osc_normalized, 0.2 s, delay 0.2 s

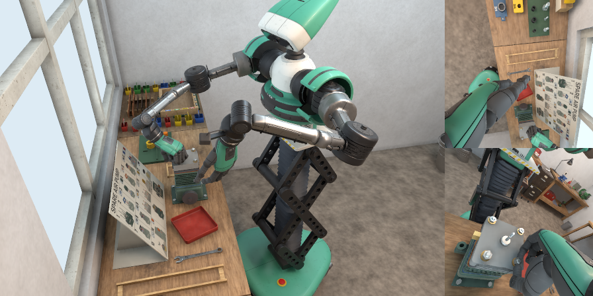R 487 -58 192, 0 -1 -100, -84 55 0, 4, tips 17 31 107, 18 58 109, 6 44 74, -10 40 65, -22 39 59. L 501 302 450, 32 -85 -41, 8 -41 91, 10, tips 69 -88 87, 29 -109 120, 5 -116 127, -18 -110 121, -41 -93 104. Base. Camera 769 1110 1057, -32 -77 -56, -91 40 -4

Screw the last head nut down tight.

[0.001, -0.006, 0.001, 0.007, -0.004, -0.578, 1.00, 0.001, 0.020, -0.008, 0.006, -0.019, -0.012, 0.000, 0.000, -0.007, 0.000, 0.000, 0.000, 0.001, 0.000, -0.008, 0.000, 0.000, 0.000, 0.000, 0.000, 0.000, 0.80, 0.000, 0.000, 0.000, 0.000, 0.000, 0.000, 0.000, 0.000, 0.000, 0.000, 0.000, 0.000, 0.000, 0.000, 0.000, 0.000, 0.000, 0.000]
